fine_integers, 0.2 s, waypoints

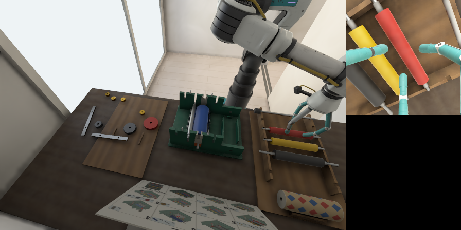R 483 127 82, 0 0 -100, -49 87 0, 60, tips 0 -36 200, 32 18 200, -31 18 199. Base. Camera 947 -266 644, -61 -17 -77, -22 97 -4
48283,12679,8151,8018,-30333,-32,5975,0,-3616,19968,3155,1833,19981,-3139,1799,19942,0,0,0

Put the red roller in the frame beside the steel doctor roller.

48315,12662,7940,8027,-30353,-42,5959,0,-3627,19967,3171,1833,19977,-3134,1860,19937,0,5,0
